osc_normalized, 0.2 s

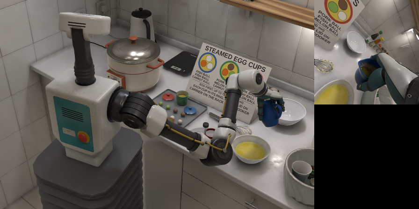R 475 -548 188, -9 -22 -97, 89 -46 3, 63, tips 18 5 126, 22 82 126, 4 85 126, -13 79 122, -27 88 110. Base. Camera -969 -711 1236, 73 34 -59, 42 -91 0

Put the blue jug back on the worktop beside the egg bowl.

[0.003, -0.012, -0.008, 0.000, 0.000, 0.000, -0.01, 0.000, 0.000, 0.000, 0.000, 0.000, 0.000, 0.000, 0.000, 0.000, 0.000, 0.000, 0.000, 0.000, 0.000, 0.000, -0.001, 0.003, 0.000]
